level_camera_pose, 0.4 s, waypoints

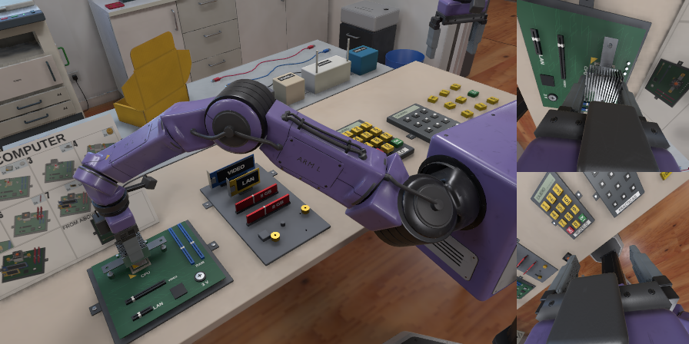R 454 398 945, 0 100 0, 100 0 9, 94. L -340 647 575, 0 100 0, -55 0 83, 58. Base. Camera 718, -5 62 78, 100 8 0
R613600486500600500600500509094 L415662394500600500445500583058 B500500500

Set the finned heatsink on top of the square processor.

R614600486 L415664394500600500445500583054
